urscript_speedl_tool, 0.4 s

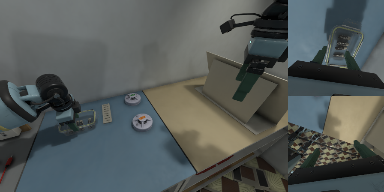R 264 170 270, 0 100 -2, 58 1 81, 110. L -304 408 340, -7 98 16, -35 -17 92, 58. Base. Camera 471, 0 61 79, 100 0 0

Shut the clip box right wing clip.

speedl(in_tool([0.000, 0.000, 0.000, 0.00, 0.00, 0.00]), a=5) # right
rq_move(0) # right
speedl(in_tool([-0.043, 0.025, -0.031, 0.27, 0.00, 0.02]), a=5) # left
rq_move(120) # left
set_base([0.000, 0.000, 0.000])
